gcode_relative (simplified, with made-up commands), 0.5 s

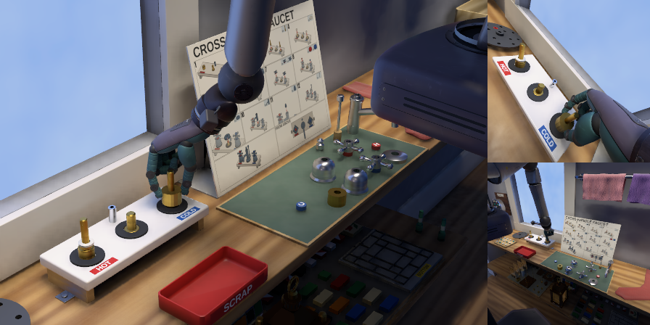R 529 184 85, -4 8 -100, 83 56 1, 13, tips 3 28 125, 27 66 126, 6 45 69, -10 41 62, -22 41 56. Base. Camera -370 872 734, 64 -61 -47, -69 -73 1

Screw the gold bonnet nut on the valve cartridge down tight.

G91 G1 X0.0 Y0.0 Z0.0 A0.0 B0.0 C0.0 S3.3
M100 (thumb) 4.8 -11.1 1.3
M100 (index) -7.1 12.0 2.2
